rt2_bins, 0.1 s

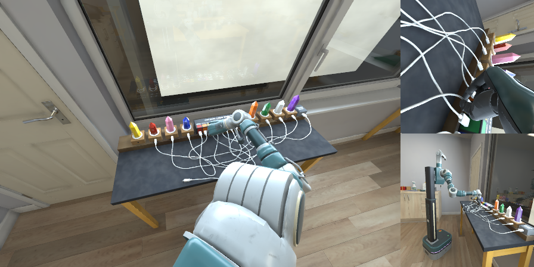R 331 -582 61, 35 -35 -87, 70 71 0, 0, tips 16 39 123, 16 54 124, 6 43 72, -10 40 63, -21 39 57. Base. Head -58 48. Camera 91 -71 695, 36 -56 -75, -84 -54 0

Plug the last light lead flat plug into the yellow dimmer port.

0 128 127 128 128 128 127 255 128 126 129 128 129 129 128 128 128 128 128 128 128 128 128 128 128 128 128 128
